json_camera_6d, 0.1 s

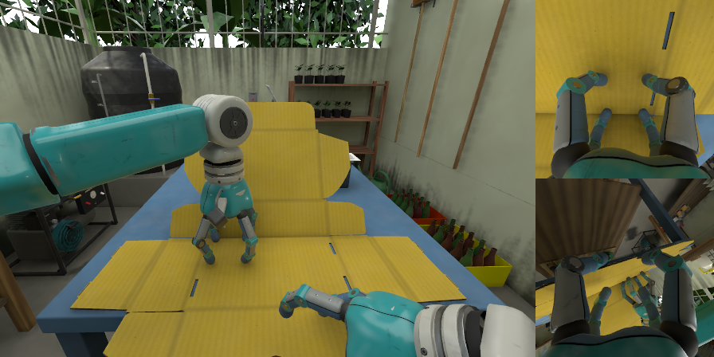R 46 171 254, -56 41 72, -59 -81 0, 63, tips 0 -38 123, 38 0 123, 0 38 123, -39 0 123. L -66 117 413, 0 93 37, -67 27 -69, 63, tips 0 39 123, 39 0 123, 0 -38 123, -39 0 123. Base. Head 0 22. Camera 278, 0 -93 -37
{"right": {"position": [0.046, 0.171, 0.254], "rotation": [-0.583, 0.422, -0.695, -0.586, -0.810, -0.001], "gripper": 0.063, "thumb": [0.000, -0.038, 0.123], "index": [0.038, 0.000, 0.123], "middle": [0.000, 0.038, 0.123], "ring": [-0.039, 0.000, 0.123]}, "left": {"position": [-0.066, 0.117, 0.413], "rotation": [0.739, 0.251, -0.625, -0.673, 0.272, -0.687], "gripper": 0.063, "thumb": [0.000, 0.039, 0.123], "index": [0.039, 0.000, 0.123], "middle": [0.000, -0.038, 0.123], "ring": [-0.039, 0.000, 0.123]}, "base": [0.000, 0.000, 0.000], "head": [0.001, 0.385]}

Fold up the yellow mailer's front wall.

{"right": {"position": [0.046, 0.170, 0.259], "rotation": [-0.582, 0.423, -0.695, -0.586, -0.810, -0.002], "gripper": 0.064, "thumb": [0.000, -0.039, 0.123], "index": [0.039, 0.000, 0.123], "middle": [0.000, 0.038, 0.123], "ring": [-0.039, 0.000, 0.123]}, "left": {"position": [-0.067, 0.125, 0.415], "rotation": [0.740, 0.248, -0.625, -0.673, 0.260, -0.693], "gripper": 0.066, "thumb": [0.000, 0.040, 0.123], "index": [0.040, 0.000, 0.123], "middle": [0.000, -0.041, 0.123], "ring": [-0.038, 0.000, 0.123]}, "base": [0.000, 0.000, 0.000], "head": [-0.002, 0.386]}
